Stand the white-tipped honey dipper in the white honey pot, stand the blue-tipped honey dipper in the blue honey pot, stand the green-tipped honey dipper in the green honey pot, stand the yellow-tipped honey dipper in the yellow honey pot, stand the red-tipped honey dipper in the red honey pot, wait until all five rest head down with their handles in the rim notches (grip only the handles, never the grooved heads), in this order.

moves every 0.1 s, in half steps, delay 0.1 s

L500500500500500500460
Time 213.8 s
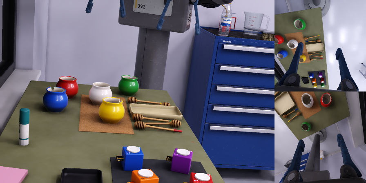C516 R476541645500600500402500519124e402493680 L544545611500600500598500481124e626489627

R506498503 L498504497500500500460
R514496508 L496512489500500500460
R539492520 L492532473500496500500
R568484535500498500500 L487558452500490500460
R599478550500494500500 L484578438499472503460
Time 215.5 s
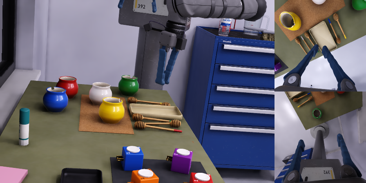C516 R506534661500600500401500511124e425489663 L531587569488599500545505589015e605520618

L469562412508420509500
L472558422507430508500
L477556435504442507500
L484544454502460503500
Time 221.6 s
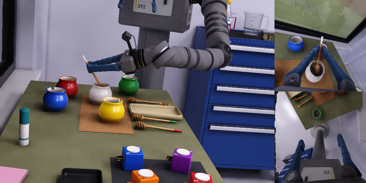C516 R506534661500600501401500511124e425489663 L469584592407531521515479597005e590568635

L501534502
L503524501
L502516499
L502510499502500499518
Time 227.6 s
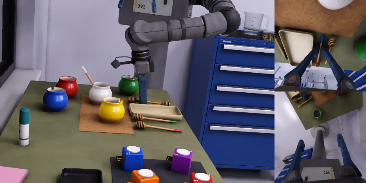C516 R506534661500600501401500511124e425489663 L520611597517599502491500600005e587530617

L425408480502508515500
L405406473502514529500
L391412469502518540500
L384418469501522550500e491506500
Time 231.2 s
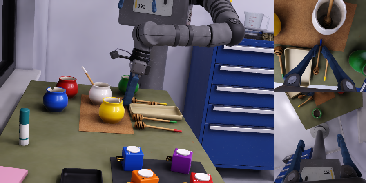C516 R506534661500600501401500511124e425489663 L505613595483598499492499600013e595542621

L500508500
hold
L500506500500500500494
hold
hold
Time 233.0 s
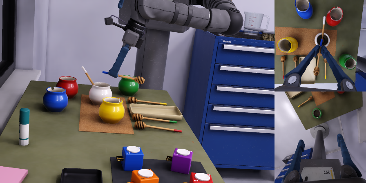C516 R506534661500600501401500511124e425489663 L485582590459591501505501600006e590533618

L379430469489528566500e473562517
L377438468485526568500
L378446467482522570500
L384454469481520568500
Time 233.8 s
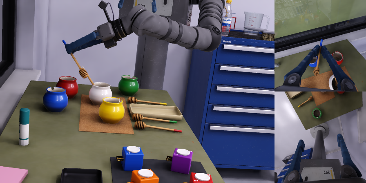C516 R506534661500600501401500511124e425489663 L448565581409541508521530593006e572552626

L448502485484504541500
L454508487487502535500
L463516491491502528500
L470522492491500521500
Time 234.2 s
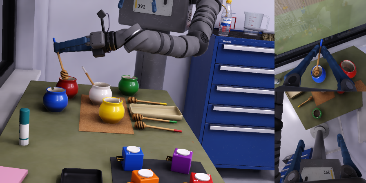C516 R506534661500600501401500511124e425489663 L440566578403521508516541590006e562557632

L481524495493500513500
L491518496
L497510499
hold
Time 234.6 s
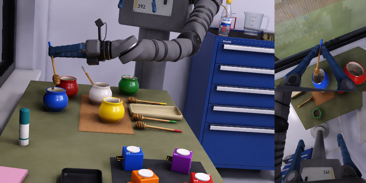C516 R506534661500600501401500511124e425489663 L437569578401515508514545588006e558558634

hold
hold
L502512499
L501524497
L501544497
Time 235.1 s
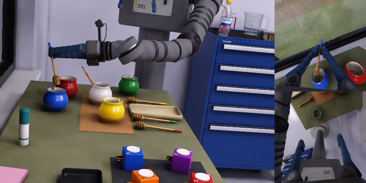C516 R506534661500600501401500511124e425489663 L437571578401515508514545588006e558559634

L501556497
L501564497
L503562496500498500500
L503556496
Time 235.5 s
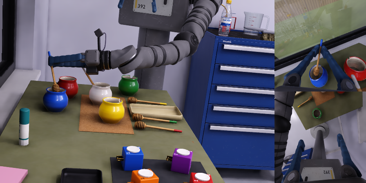C516 R506534661500600501401500511124e425489663 L438580577401515508514545588006e554559636

L501546497
L501534497
L501524497
L500516500
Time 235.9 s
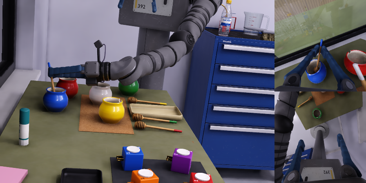C516 R506534661500600501401500511124e425489663 L438588577401515507513545588006e551558637

L501510497502500499518
hold
hold
hold
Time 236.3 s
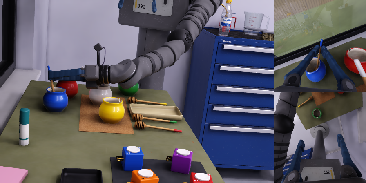C516 R506534661500600501401500511124e425489663 L438589576401515507513544589010e550557637

hold
hold
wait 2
L505496502
L515490503500500500491
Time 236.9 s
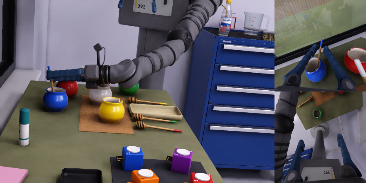C516 R506534661500600501401500511124e425489663 L438589576401515507513544589024e550557637

L548482503
L581478501
L614482496
L632490490e621544503
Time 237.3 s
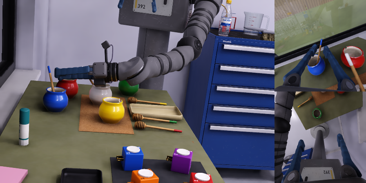C516 R506534661500600501401500511124e425489663 L449586576402516506513544589015e566566637

L642500483503500496500e617528504
L641508478508500489500e612514499
L638514476513496479500
L632518474517494470500
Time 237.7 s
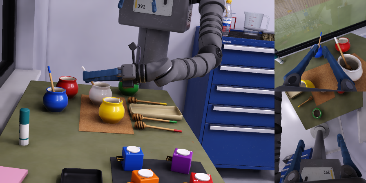C516 R506534661500600501401500511124e425489663 L473587573403522506514541590015e586569637

L626522475520490461500
L623522475522488458500
L626522475523484455500
L629522473524482452500
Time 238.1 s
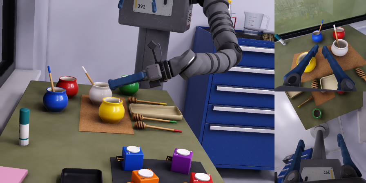C516 R506534661500600501401500511124e425489663 L495590568410544503515525596015e604563634

L631526472524478448500
L631528472523476446500
L628530474523472443500e550438483
L622532476522468444500
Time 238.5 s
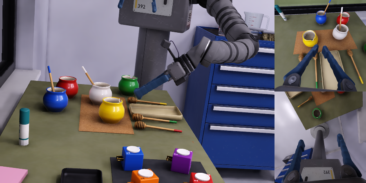C516 R506534661500600501401500511124e425489663 L518595564428569498506508599015e616552631

L601532480517470449500
L580532483513474458500
L549528489508484473500
L527520494
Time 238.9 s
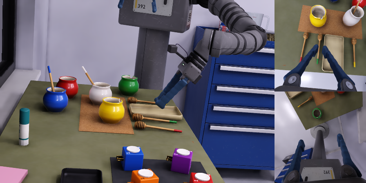C516 R506534661500600501401500511124e425489663 L533600560448585495491500600015e619545629

L508512498
L502506499501500497500
L500502500
hold
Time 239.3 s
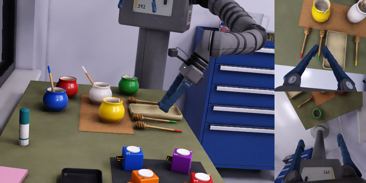C516 R506534661500600501401500511124e425489663 L534602560450587495490500599015e618545628

hold
L500512500
L500522500
L500536500
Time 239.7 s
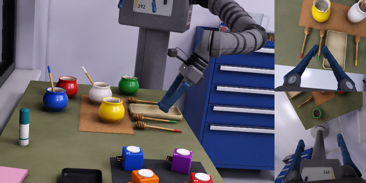C516 R506534661500600501401500511124e425489663 L534604560450587495490499599015e618546629

L500542500
L498542501
L498538501
L498528501
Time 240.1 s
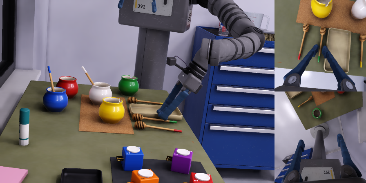C516 R506534661500600501401500511124e425489663 L534610560450587496490499599015e617548629

L500520500
hold
L502506499
hold
L500506500500500500492
hold
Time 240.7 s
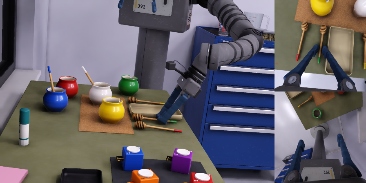C516 R506534661500600501401500511124e425489663 L534612560450586495490500599015e616549630

hold
hold
hold
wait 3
L499494503
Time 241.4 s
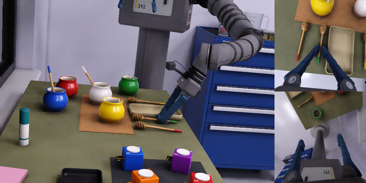C516 R506534661500600501401500511124e425489663 L534613560450587495490500599006e616549630

L498482508
L491456528502498499500
L484432553505494497500
L476424580516488491500
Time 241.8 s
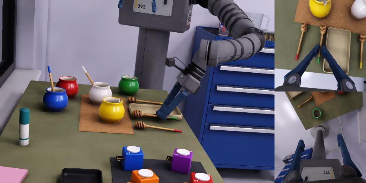C516 R506534661500600501401500511124e425489663 L532607564451587495489499599006e620547630

L471426599526480485500
L466436611537470479500e491472484
L464440616543464474500
L463444622545460470500
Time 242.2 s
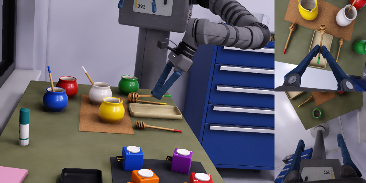C516 R506534661500600501401500511124e425489663 L527595582460592504472484595006e620542628

L464446623543458467500
L462446624542458465500
L463448626540458464500
L463448626538458461500
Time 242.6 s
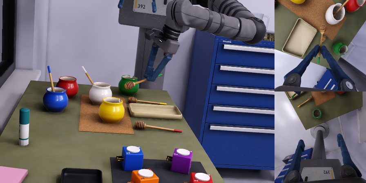C516 R506534661500600501401500511124e425489663 L521586603475595519446471579006e613537623

L463448626536458457500
L464450623534456454500e413482475
L464452621531454453500e407488481
L465456618529454449500e404492485
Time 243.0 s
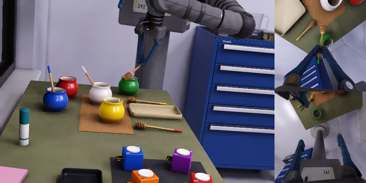C516 R506534661500600501401500511124e425489663 L515577624493594533420475555006e599534619

L468462610525456447500e403492490
L473474595521462452500
L478488576516470459500
L486498549510480474500
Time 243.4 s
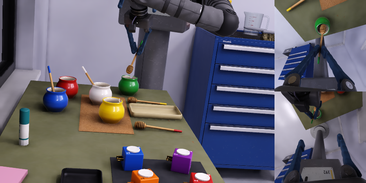C516 R506534661500600501401500511124e425489663 L510572641510589545405495532006e584533618

L492506527
hold
L499504503502498499500
hold
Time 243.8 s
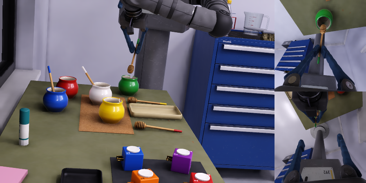C516 R506534661500600501401500511124e425489663 L509573645513587547404500527006e581535619

hold
hold
L500512500
L499526498498500501500
L501544497496500500500
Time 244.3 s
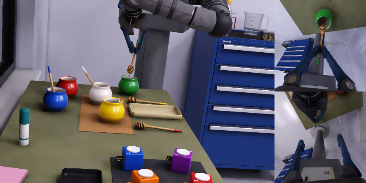C516 R506534661500600501401500511124e425489663 L509574645513587548404500527006e582536619

L500558496
L500564496496500500500
L500564496
L500556496
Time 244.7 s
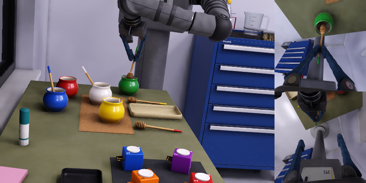C516 R506534661500600501401500511124e425489663 L509584644513588546404500527006e582541620

L498546497
L499534498
L499524498
L500514500
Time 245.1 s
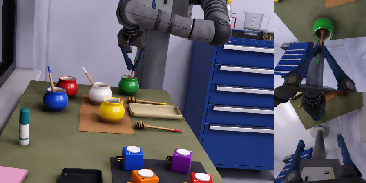C516 R506534661500600501401500511124e425489663 L508591644513588546404500527006e583544622

L500508500500500500518
L500504500
hold
hold
